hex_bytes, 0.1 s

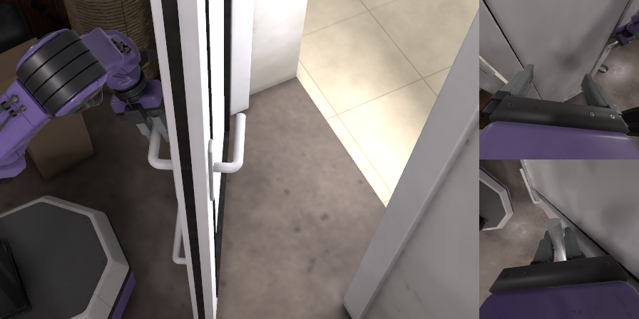R -140 1130 724, 33 92 -19, 94 -35 -6, 24. L -301 899 1252, 77 42 -47, -58 17 -79, 94. Camera 2119, 2 86 51, 100 -2 0

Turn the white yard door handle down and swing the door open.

800800800800800800FFF800800800800800800000
